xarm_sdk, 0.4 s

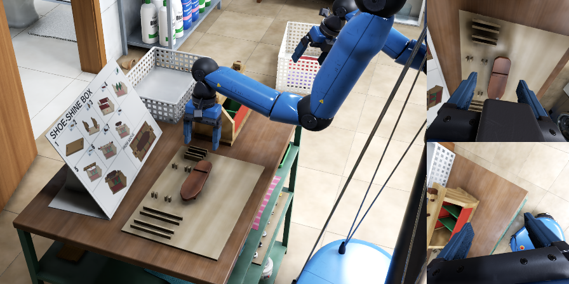R 398 -186 201, 42 4 -91, -56 -77 -29, 94. L 493 298 122, -3 14 -99, -97 -23 0, 76. Base. Camera -273 1386 1152, 44 -66 -61, -83 -56 1
right.set_servo_cartesian([397.8, -185.8, 201.0, -162.0, -17.5, -41.4])
right.set_gripper_position(850)
left.set_servo_cartesian([493.0, 298.4, 121.7, 180.0, 8.3, -76.5])
left.set_gripper_position(690)
base.move(0.0, 0.0, 0.0)

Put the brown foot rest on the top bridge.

right.set_servo_cartesian([397.7, -185.7, 201.0, -162.0, -17.5, -41.4])
left.set_servo_cartesian([469.7, 353.4, 83.4, 180.0, 19.7, -76.0])
base.move(0.1, 0.0, 0.0)
